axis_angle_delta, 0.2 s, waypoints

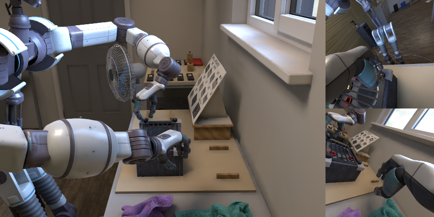R 631 -267 1036, 32 35 -88, 59 66 47, 36, tips 21 29 153, 34 86 155, 9 86 154. L 497 164 1022, -2 0 -100, 86 50 -2, 28, tips 22 -34 153, 34 -82 154, 9 -82 155. Base. Camera 606 -1193 1588, -2 93 -37, 100 1 -3

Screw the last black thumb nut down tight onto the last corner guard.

right position: 0.0 0.0 -0.1; rotation: -0.89 0.42 -0.20 0.6; gripper: 3.7; thumb: 0.0 -0.1 0.0; index: 0.0 0.1 0.0; middle: 0.0 0.1 0.1
left position: -0.1 0.2 -0.2; rotation: -0.03 -0.01 1.00 28.5; gripper: 2.7; thumb: 0.0 0.0 0.0; index: 0.0 0.0 0.0; middle: 0.0 0.0 0.0
base: 0.0 0.0 0.0
